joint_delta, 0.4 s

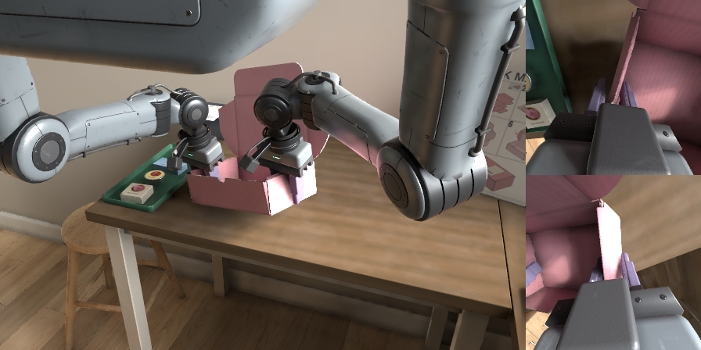R joints 17 5 -42 84 -51 -84 107, 427 -11 815, 22 -6 -97, -25 -97 0, 29. L joints 4 6 -6 82 -27 -71 17, 484 201 760, 21 -7 -97, -26 -97 1, 28. Torso joints 678. Base. Camera -336 -243 1289, 82 31 -48, 35 -94 -1

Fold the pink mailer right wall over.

R497501506503496502497494 L502503495495508500502493 B500500500
